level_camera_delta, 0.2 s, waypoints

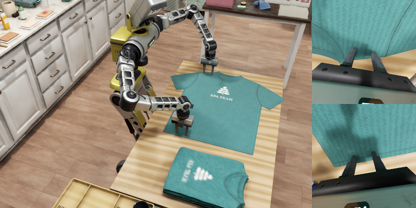R 131 1229 1218, 0 100 0, 94 0 -35, 44. L 351 1228 1798, 0 100 0, -93 0 36, 45. Base. Camera 2048, -1 64 77, 100 1 0

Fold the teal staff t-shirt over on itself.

R499505500500500500500 L500506500500500500500 B500500500
